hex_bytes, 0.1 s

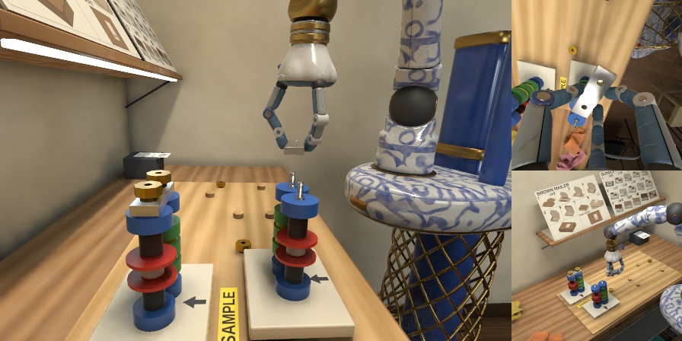R 79 74 498, 0 100 1, 98 0 -20, 31, tips 0 -29 147, 17 12 145, -17 12 144. Base. Camera 300, 1 25 97, 100 -4 0

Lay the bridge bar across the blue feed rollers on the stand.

6DE8007F97F87FD727E26800800800800800800800800800800800800
